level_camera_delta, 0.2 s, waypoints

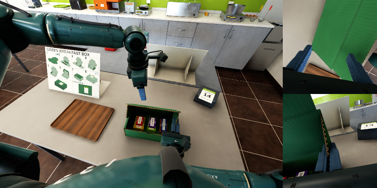R 160 476 297, 22 -3 97, 98 1 -22, 3. L 10 332 355, 14 99 5, -4 5 -100, 75. Base. Head 12 45. Camera 602, 0 71 71, 100 0 0

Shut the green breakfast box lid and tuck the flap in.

R502503501499502499501 L542497482488516516500 B500500500 E499499
